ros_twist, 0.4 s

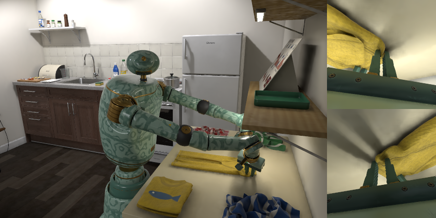R 685 -61 777, 3 45 -89, -93 35 15, 17. L 685 54 779, 20 -38 -91, 90 43 2, 8. Base. Camera 633 -1154 1392, -32 91 -27, 95 33 -2

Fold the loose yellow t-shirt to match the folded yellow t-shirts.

right_twist: {linear: {x: -0.012, y: 0.003, z: 0.002}, angular: {x: 0.02, y: 0.05, z: 0.01}}
right_gripper: {position: 0.008}
left_twist: {linear: {x: 0.000, y: 0.000, z: 0.000}, angular: {x: 0.00, y: 0.00, z: 0.00}}
left_gripper: {position: 0.008}
cmd_vel: {linear: {x: 0.000, y: 0.000}, angular: {z: 0.000}}
